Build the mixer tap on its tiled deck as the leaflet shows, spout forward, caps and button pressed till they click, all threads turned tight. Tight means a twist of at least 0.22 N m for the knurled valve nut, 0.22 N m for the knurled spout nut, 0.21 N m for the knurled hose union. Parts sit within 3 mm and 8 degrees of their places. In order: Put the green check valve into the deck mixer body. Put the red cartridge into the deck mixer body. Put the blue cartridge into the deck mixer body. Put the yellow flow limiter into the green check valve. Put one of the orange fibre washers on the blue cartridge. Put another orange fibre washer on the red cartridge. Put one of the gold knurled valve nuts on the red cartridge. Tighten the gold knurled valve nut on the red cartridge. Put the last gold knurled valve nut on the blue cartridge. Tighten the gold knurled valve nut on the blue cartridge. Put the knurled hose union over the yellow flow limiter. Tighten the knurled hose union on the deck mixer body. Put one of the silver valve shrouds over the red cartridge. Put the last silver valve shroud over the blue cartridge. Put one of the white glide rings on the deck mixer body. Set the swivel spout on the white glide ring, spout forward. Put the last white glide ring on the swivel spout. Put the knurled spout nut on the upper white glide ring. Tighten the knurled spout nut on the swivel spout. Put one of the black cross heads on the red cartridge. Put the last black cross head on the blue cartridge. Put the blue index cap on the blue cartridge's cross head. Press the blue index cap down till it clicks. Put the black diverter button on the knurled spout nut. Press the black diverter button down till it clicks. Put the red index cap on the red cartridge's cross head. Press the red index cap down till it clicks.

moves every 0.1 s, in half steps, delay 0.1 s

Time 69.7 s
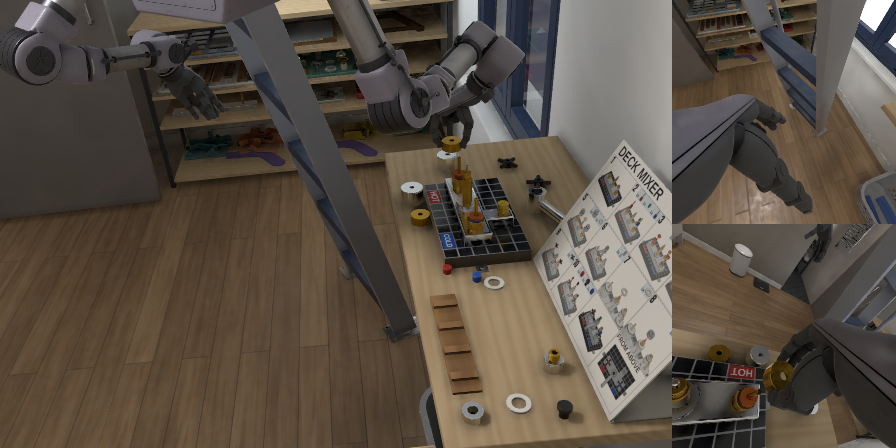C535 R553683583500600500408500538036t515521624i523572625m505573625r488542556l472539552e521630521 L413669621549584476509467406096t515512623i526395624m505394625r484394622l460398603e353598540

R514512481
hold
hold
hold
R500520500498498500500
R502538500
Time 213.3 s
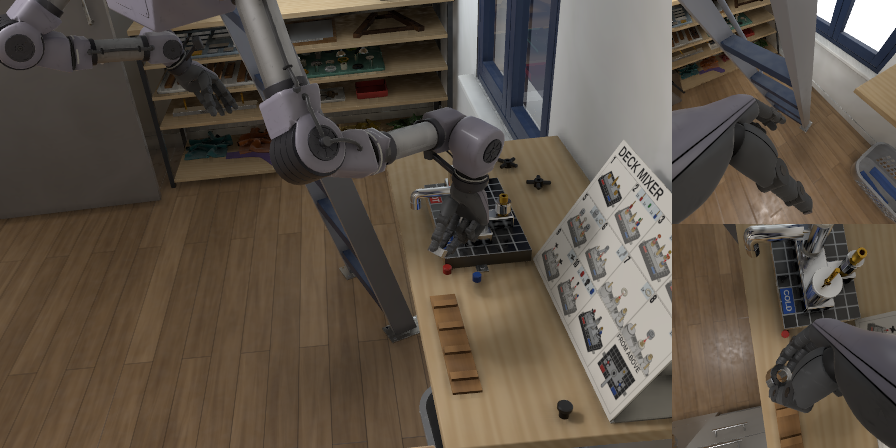C535 R537693506452577457532561573027t515525624i522567626m505566625r488543556l472540551e486624474 L417669625539584463482468407096t515512623i526395624m505394625r484394622l460398603e336599565

R537464602546426501500i499487496
R537464597544430497500
R539462596545432493500t503525492i499486496
R538462593543434489500
R538462593542436487500t503526491
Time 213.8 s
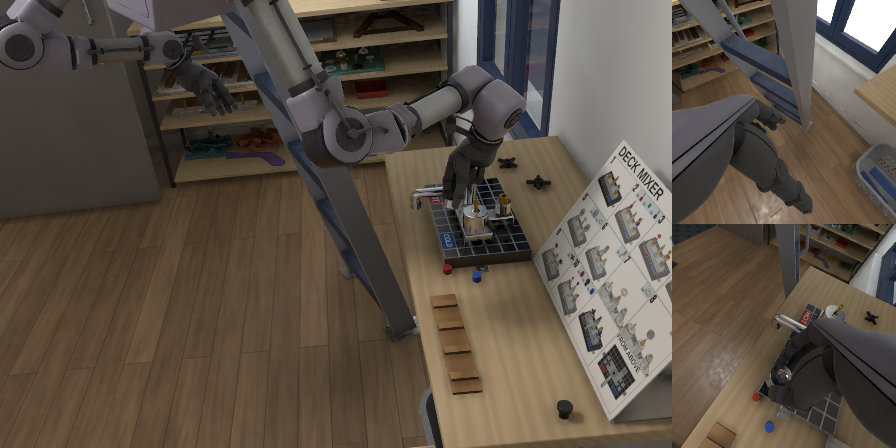C535 R548684533480593469475526593027t516525624i522567626m505566625r488543556l472540551e496627492 L417669625539584463481468407096t515512623i526395624m505394625r484394622l460398603e336599565

R533466588540442488500
R532472584540446486500
R525486567532458489500
R515502548522472491500
R509504527513486495500
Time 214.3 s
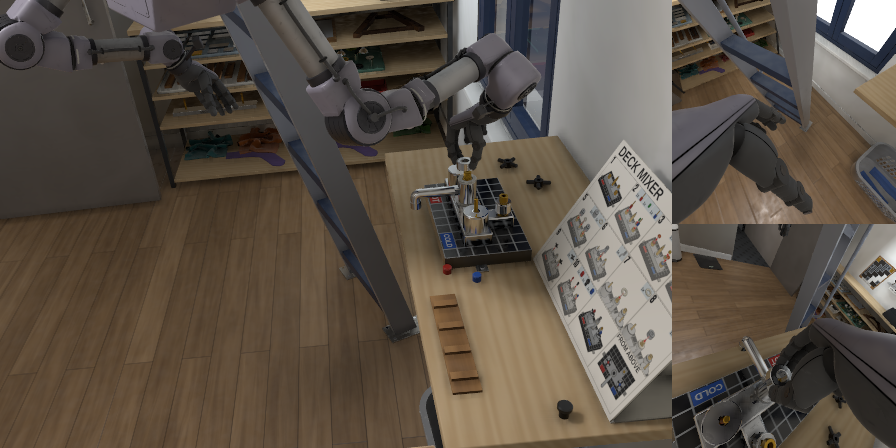C535 R556678555498600497435501576027t516525624i522567626m505566625r488543556l472540551e503626507 L417669625539584463481468407096t515512623i526395624m505394625r484394622l460398603e336599565

hold
hold
hold
R503502497
R505506496
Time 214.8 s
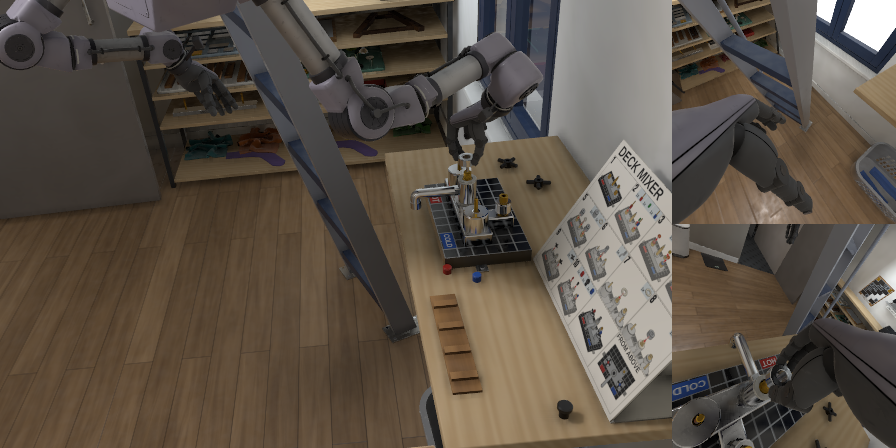C535 R557679557500600500433500574027t516525624i522567626m505566625r488543556l472540551e504626508 L417669625539584463481468407096t515512623i526395624m505394625r484394622l460398603e336599565

R504520498
R502534499
R500532500
R500522500499498498500
R500514500
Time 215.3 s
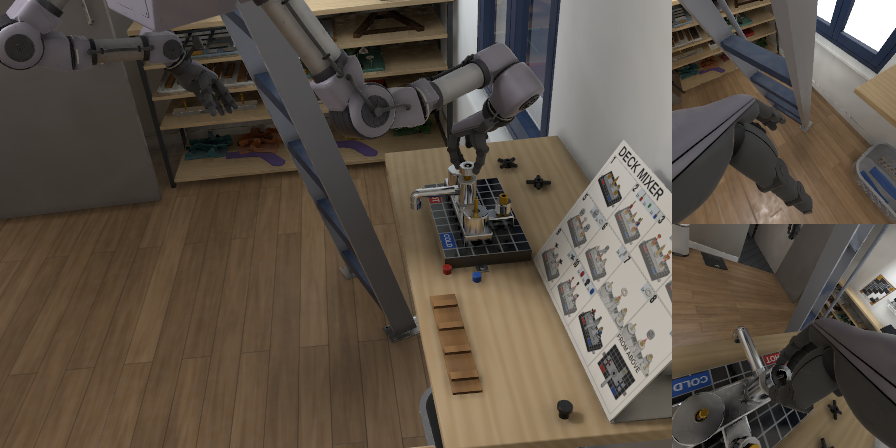C535 R558684557500600501432499574026t516526624i522567626m505566625r488543556l472540551e504626510 L417669625539584463481468407096t515512623i526395624m505394625r484394622l460398603e336598565

Rt502527491i499484495m500488496
R497512499
Rt501527491
R497510499
R496502500
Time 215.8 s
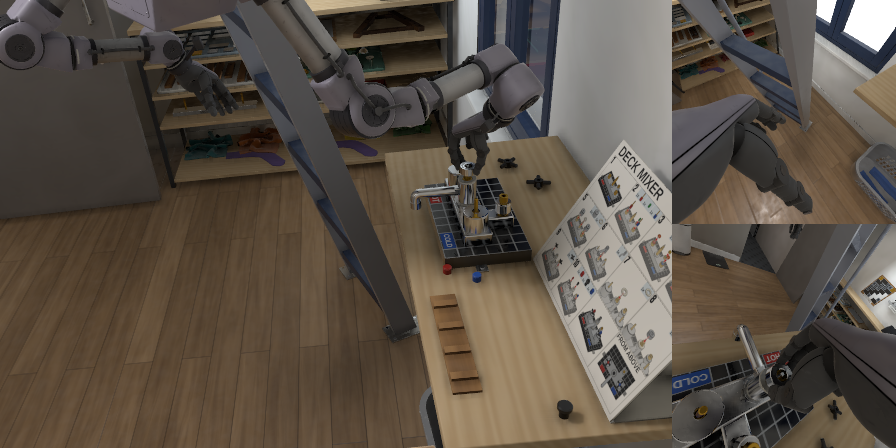C535 R558684557500600500432500573026t516526624i522568625m505566625r488543556l472540551e504626510 L417669625539584463481468407096t515512623i526395624m505394625r484394622l460398603e336599565

R496494502
R496492502
hold
hold
hold
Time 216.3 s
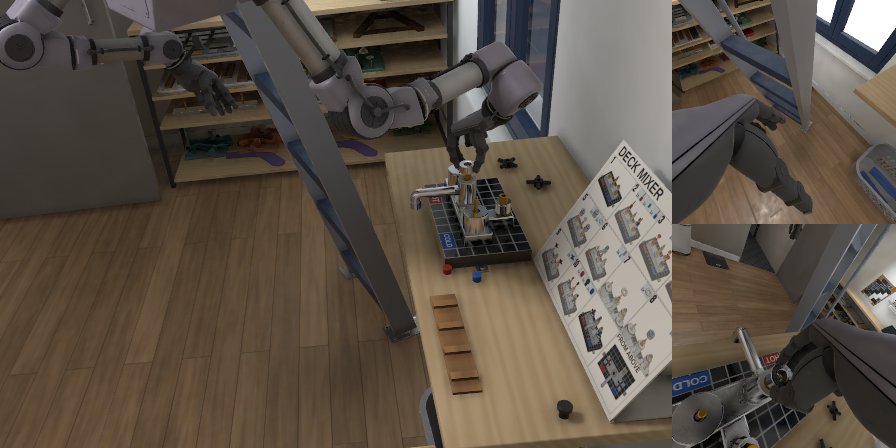C535 R557683557500600500432500573026t514526624i522567625m505566625r488543556l472540551e504626509 L417669625539584463481468407096t515512623i526395624m505394625r484394622l460398603e336599565

hold
R498502501
R498510501
R498516501
R500512500
Rt505527491m500487495
hold
